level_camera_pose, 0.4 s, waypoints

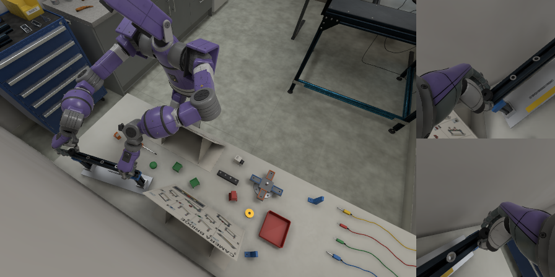R -629 855 445, 0 100 0, -97 0 -25, 28, tips 16 25 124, 24 68 126, 6 69 125, -10 43 57. L -334 855 354, 0 100 0, 43 0 90, 28, tips 15 -24 124, 24 -67 125, 6 -68 125, -10 -42 58. Base. Camera 1063, 1 85 52, 100 -1 0
R343714361500600500403500475028t500500500i500500500m500500500r500500500 L417714338500600500543500590028t500500500i500500500m500500500r500500500 B500500500

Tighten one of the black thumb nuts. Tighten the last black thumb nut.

R343713362500600500449500414039t499495500i500506500m500505500r500497507 L416714338500600500466500594040t500505500i500494500m500494500r500501506
